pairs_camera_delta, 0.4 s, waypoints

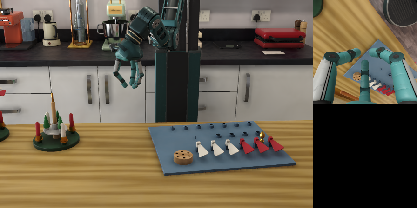R -95 -75 1354, 0 94 35, 95 -10 30, 22, tips 0 -19 152, 17 10 152, -17 10 152. Base. Camera 600, 1 -94 -35

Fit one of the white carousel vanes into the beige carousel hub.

position x=+1 y=-1 z=+0 rotation rx=+0.0 ry=+0.0 rz=+0.1 thumb thumb_x=+0 thumb_y=+1 thumb_z=+0 index index_x=+0 index_y=-1 index_z=+0 middle middle_x=+0 middle_y=-1 middle_z=+0 | base forward=+59 left=+7 turn_left=+13.5
